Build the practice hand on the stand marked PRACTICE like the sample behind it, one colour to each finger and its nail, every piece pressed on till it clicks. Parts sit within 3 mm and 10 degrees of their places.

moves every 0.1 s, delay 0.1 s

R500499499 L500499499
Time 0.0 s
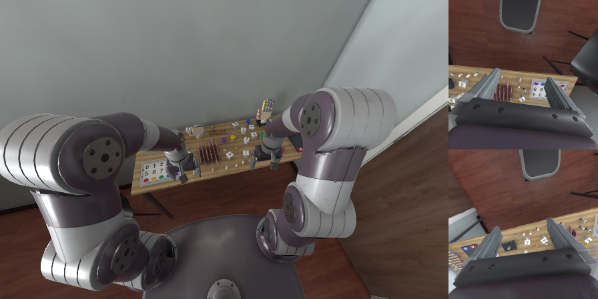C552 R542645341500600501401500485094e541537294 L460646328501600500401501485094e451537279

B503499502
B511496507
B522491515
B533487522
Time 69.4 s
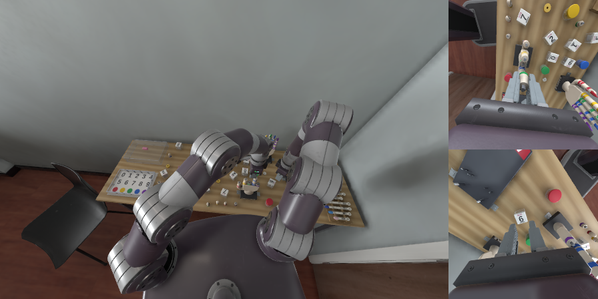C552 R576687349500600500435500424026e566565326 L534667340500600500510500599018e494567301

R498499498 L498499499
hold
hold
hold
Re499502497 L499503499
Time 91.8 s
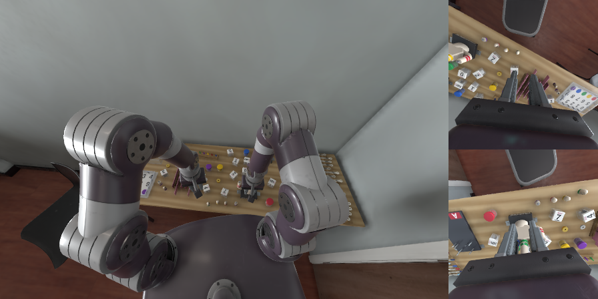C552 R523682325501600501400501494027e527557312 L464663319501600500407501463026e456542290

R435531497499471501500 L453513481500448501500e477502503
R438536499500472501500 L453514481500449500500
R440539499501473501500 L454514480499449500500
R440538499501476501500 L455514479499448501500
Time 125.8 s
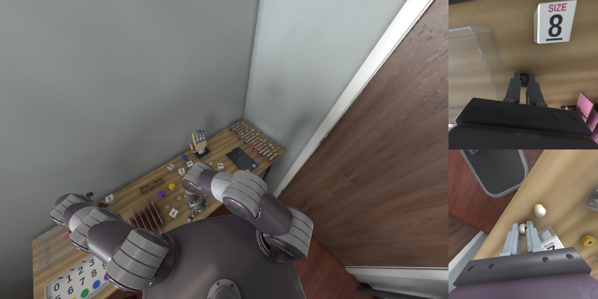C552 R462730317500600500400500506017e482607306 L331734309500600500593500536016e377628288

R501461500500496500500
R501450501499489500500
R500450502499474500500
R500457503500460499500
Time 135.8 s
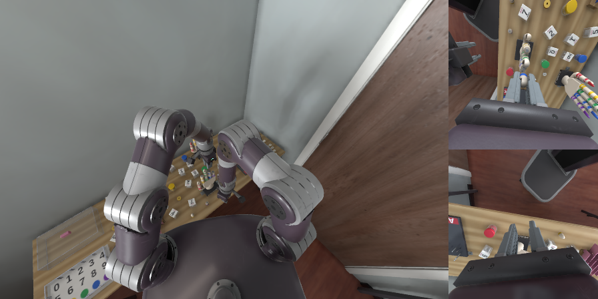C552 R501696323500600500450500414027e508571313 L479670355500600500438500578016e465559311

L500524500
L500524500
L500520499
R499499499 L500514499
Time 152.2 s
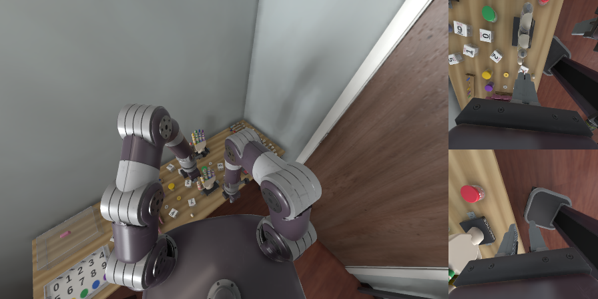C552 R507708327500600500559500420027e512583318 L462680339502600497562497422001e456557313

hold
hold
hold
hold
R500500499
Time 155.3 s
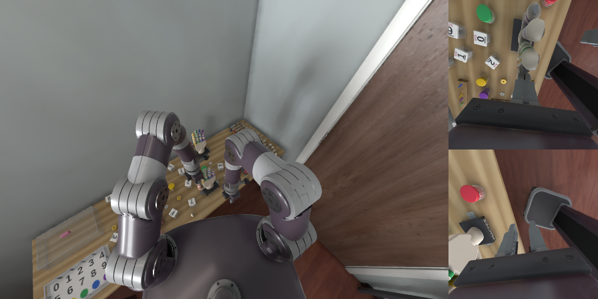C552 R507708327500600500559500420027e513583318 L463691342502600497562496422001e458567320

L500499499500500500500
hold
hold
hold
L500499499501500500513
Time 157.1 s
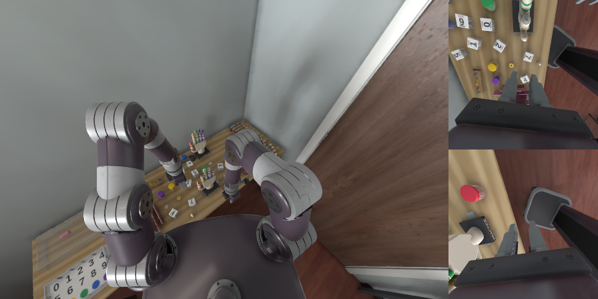C552 R507708327500600500559500420027e513583317 L445676331502600498545497411027e447552308

L444513464500520502500
L445517464500520501500
L446520464500520501500
L447523464500520501500
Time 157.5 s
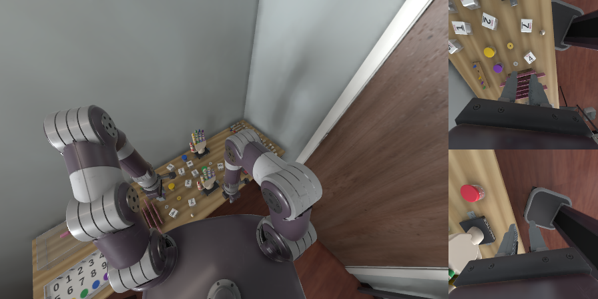C552 R507708327500600500559500420027e513583317 L421682317501600498519498402027e429554306

L448525465500521501500
L449526466500521501500
L450527464500521502500
L453530463500520502500
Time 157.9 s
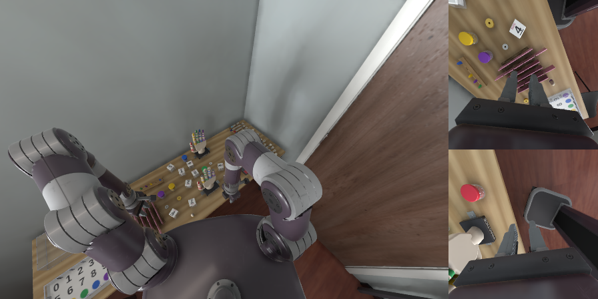C552 R507708327500600500559500420027e513583317 L399695301501600499486499401027e405567295

L456533462500519502500
L460536460500519501500
L466537456500519501500
L474535453499517501500
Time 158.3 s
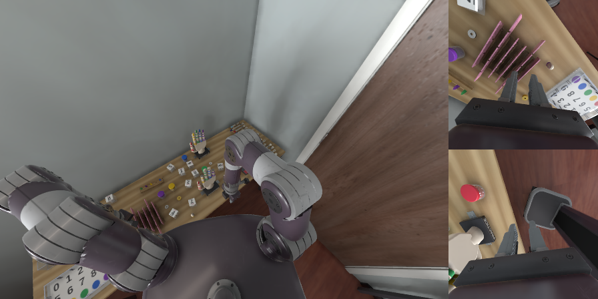C552 R507708327500600500559500420027e513583317 L383710284501600500460501408027e390582281

L483531453499514501500
L493522461499511501500
L500512472500507501500
L502504485
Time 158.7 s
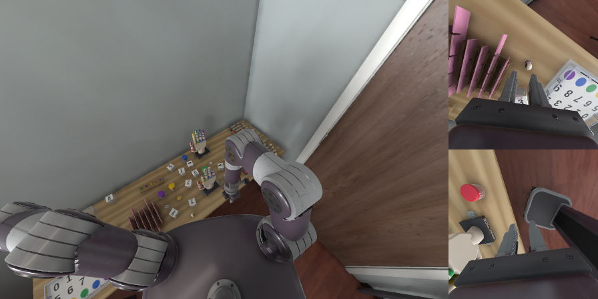C552 R507708327500600500559500420027e514583318 L379720270501600500446501416027e386591270

L501501494499501501500
L500500499
hold
hold
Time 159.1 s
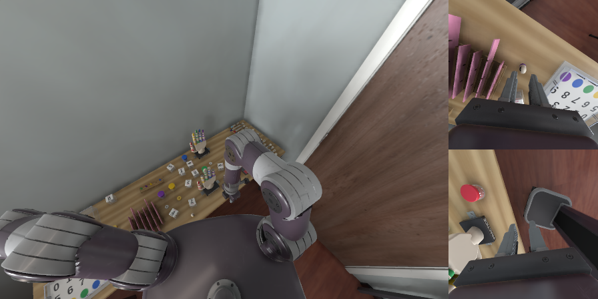C552 R507708327500600500559500420027e513583318 L379721268500600500445500417027e387593266

L501500499
L502506499500499500500
L502514499500497500500
L503521500500496500500
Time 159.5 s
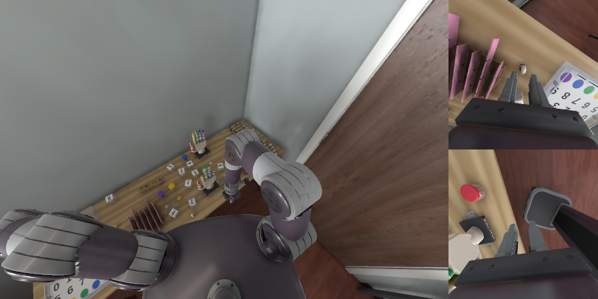C552 R507708327500600500559500420027e513583318 L379722268500600500446500416027e387594266

L502524500501497501500
L502521499
L502514499
L501507499
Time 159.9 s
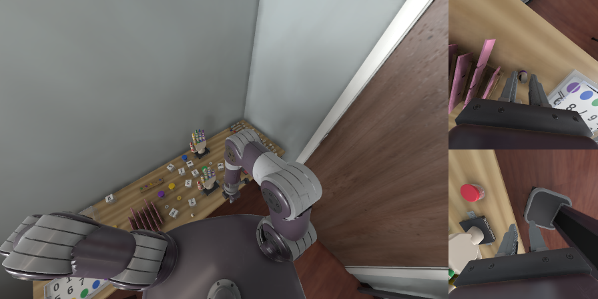C552 R507708327500600500559500420027e513583318 L380732268500600500449500414027e388605266

L500502500
hold
L501499500
L501499499500500500473
hold
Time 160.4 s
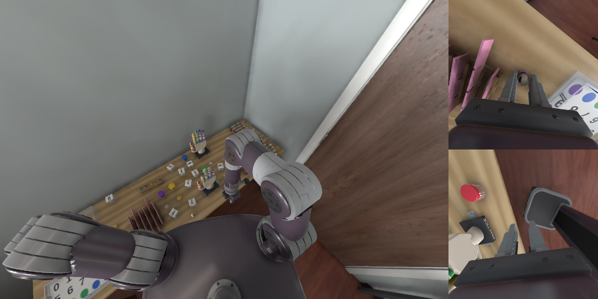C552 R507708327500600500559500420027e513583318 L379733268500600500449500414024e388606266

hold
hold
L501499500
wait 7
L502499500
hold
hold
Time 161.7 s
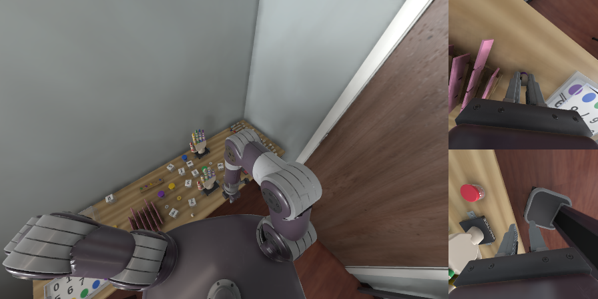C552 R507708327500600500559500420027e513583318 L380733268500600500449500414016e388606266

L501487500
L502473500
L502454499
L503441500
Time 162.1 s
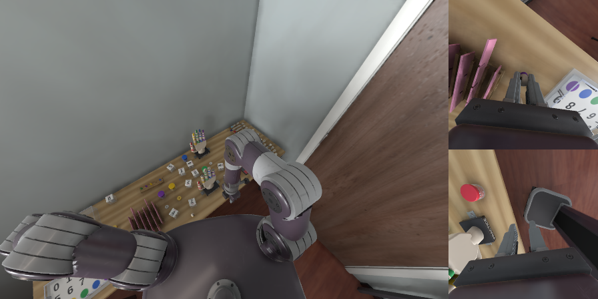C552 R507708327500600500559500420027e513583318 L380726268499600500449500414016e390595266

L506437508500504499500
L511442518500510499500
L518451534500517499500
L525459548500521499500
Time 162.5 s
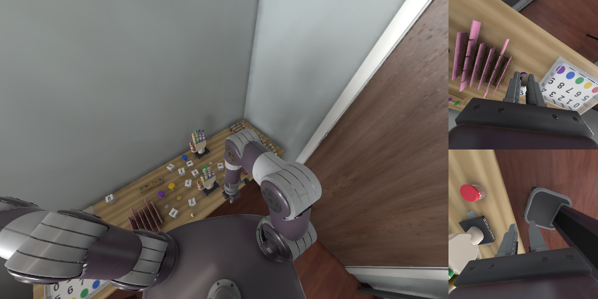C552 R507708327500600500559500420027e513583318 L381701273499600500441500419016e393572273

L530466556500525499500
L532470559501527499500
L534473559501528499500
L535475558501528499500
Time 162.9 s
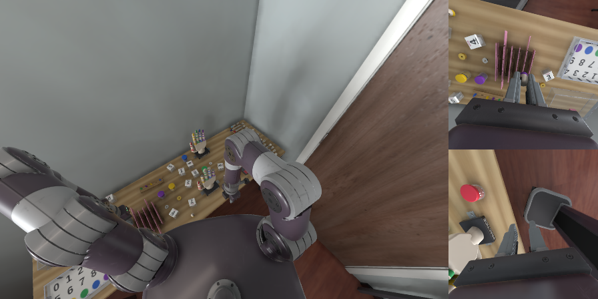C552 R507708327500600500559500420027e513583318 L392687296499600500417499445016e403558292

L536477558500529498500
L537478558500529497500
L540477560500531495500
L544478561501532496500
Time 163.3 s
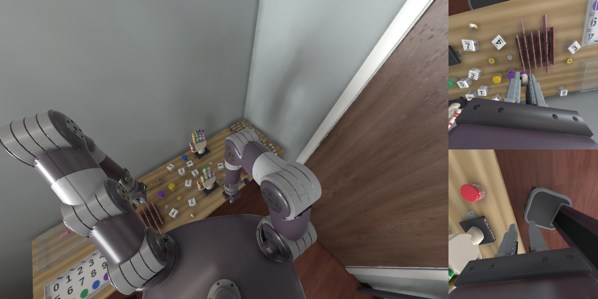C552 R507708327500600500559500420027e513583317 L405678319498600499402498480016e420552303

L544479559501531499500
L543480557501530499500
L544481555500529499500
L546482553500529499500
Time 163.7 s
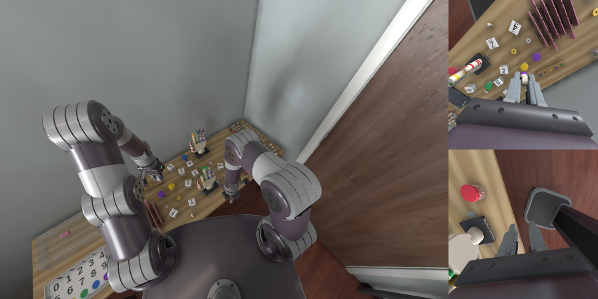C552 R507708327500600500559500420027e513583318 L420671341499600500402499519016e432552307

L549484551501528499500
L553485548501527499500
L557487544501526499500
L561489539501524500500
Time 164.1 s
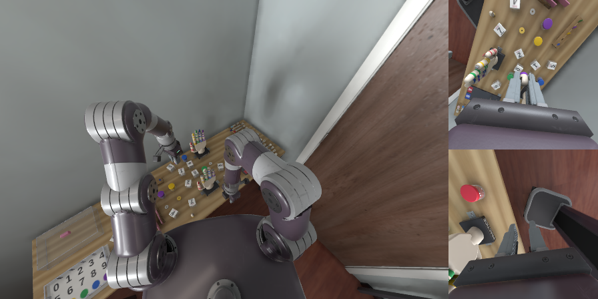C552 R507708327500600500559500420027e513583317 L443663364499600499420500560016e447557315

L566494528501519500500
L570499515500514499500
L569508495501508499500
L563516478
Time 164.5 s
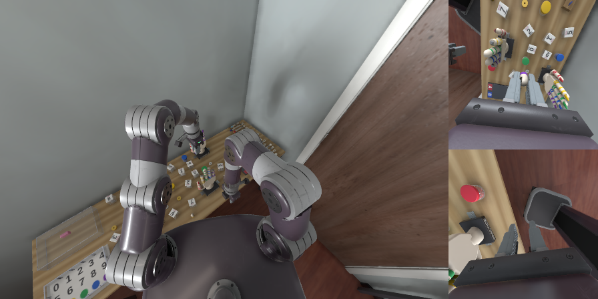C552 R507708327500600500559500420027e513583317 L466662373499600499436500576016e458562318

L547524466500501499500
L529527464
L510525477
L498518492500500499500
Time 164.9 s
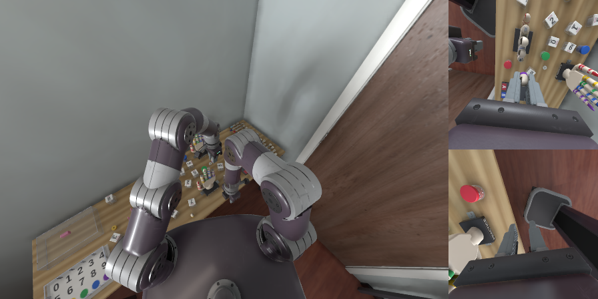C552 R506708327500600500559500420027e512583317 L486672361499600500438500578016e470564316

L495510500
hold
hold
hold
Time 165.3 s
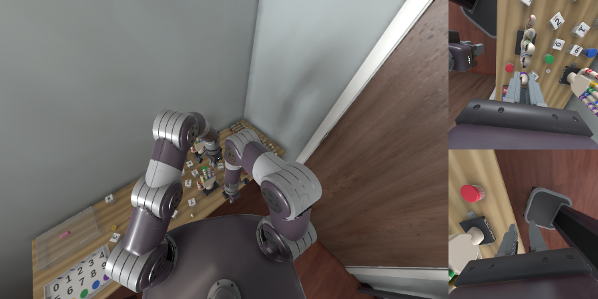C552 R507708327500600500559500420027e513583317 L486676360500600500438500578016e470565317

hold
hold
L499500499
L498500499
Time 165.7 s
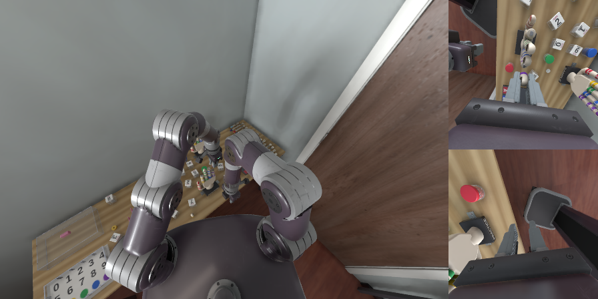C552 R507708327500600500559500420027e513583317 L485676361500600500438500578016e470565317

hold
hold
hold
L497505497
L495512495
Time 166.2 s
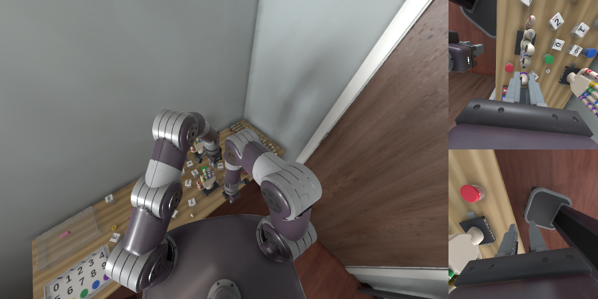C552 R507708327500600500559500420027e512583317 L485677360500600500438500578016e470565318

L495517495
L498518497
L499516499
L500512500
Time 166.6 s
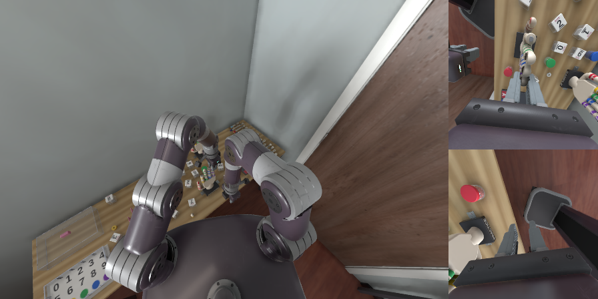C552 R507708327500600500559500420027e513583317 L484684359500600499438500578016e470568320

L500507499
hold
hold
L500509499
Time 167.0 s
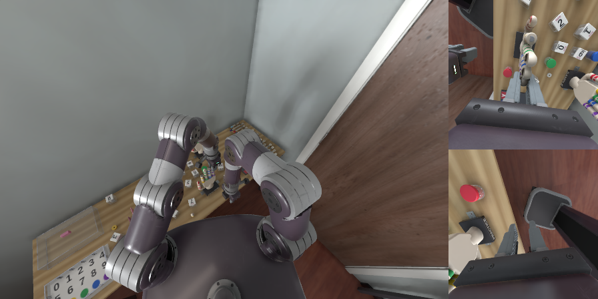C552 R507708327500600500559500420027e512583318 L484685360500600500438500578016e470570321

L500512499
L500513499
L500511499
hold
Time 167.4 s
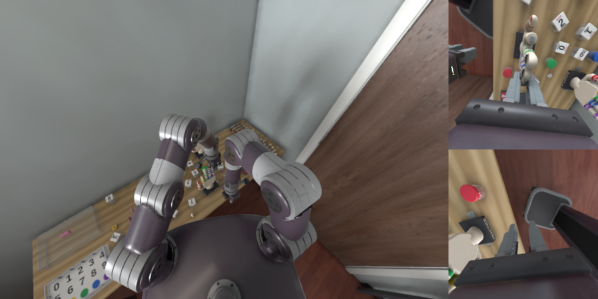C552 R507708328500600500559500420027e513583318 L484686360500600500438500578016e470571322

hold
L500507499
L500504499500500500510
L500503499
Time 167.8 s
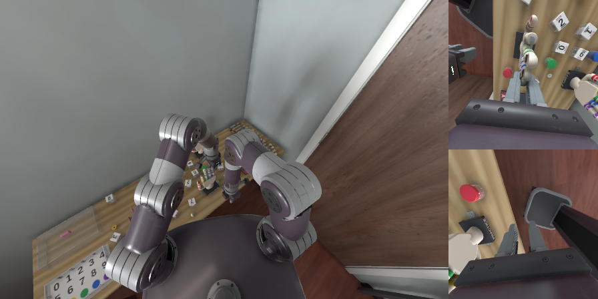C552 R507708327500600500559500420027e513583318 L484686360499600500438500578026e471571322

hold
hold
R498499497 L499496498
R488499494 L499488498
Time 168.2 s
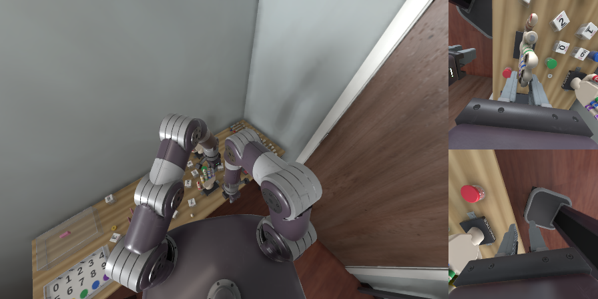C552 R506708327500600500559500420027e512583317 L484687359499600500438500578026e470571321

R475501492 L499477499
R457505487500499500500 L498460500
R442509482500498500500e458512479 L495449501
R432512479500497500500e458517471 L486452503e493481488
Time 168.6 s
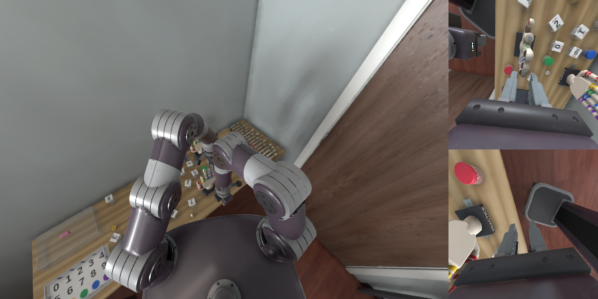C552 R490711321500600500560500420027e499585312 L483672360500600500438499578026e468561315

R430513479501497500500e461521469 L475465506500500500488e491488493
R430513479500497500500 L462487509
R434513480500498501500 L451507511
R447510484 L445524509
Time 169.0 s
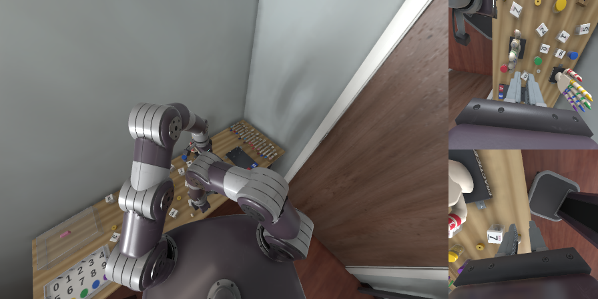C552 R465715315501600500563499422027e487592304 L471664363500600500438500578014e462557314

R463506488 L444532507
R481502493 L445537502
L446538500500500501500
L447538497
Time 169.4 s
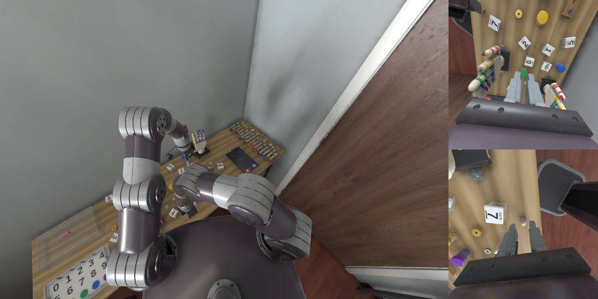C552 R453718310500600500563500423027e480598298 L446680366501600500438501578014e447567322

L446538495500501501500
L445538492500502501500
L444536490501503501500
L444535488501504501500
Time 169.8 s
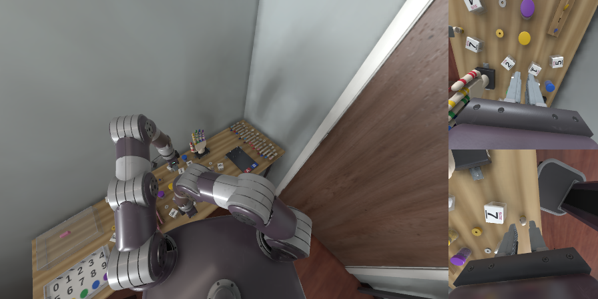C552 R453718310500600500563500423027e480598298 L423696363501600499440501580014e431578326

L444534487501504501500
L444532485500504501500
L443531485500504501500
L444530487500504501500
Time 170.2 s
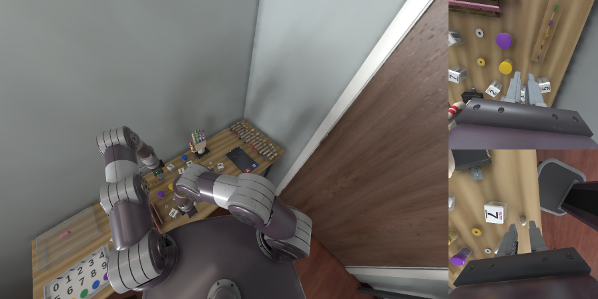C552 R453718310500600500563500423027e480598298 L399709358501600499445501583014e415591325

L448528491501503501500
L460523497501502501500
L475517502
L489508504500501502500
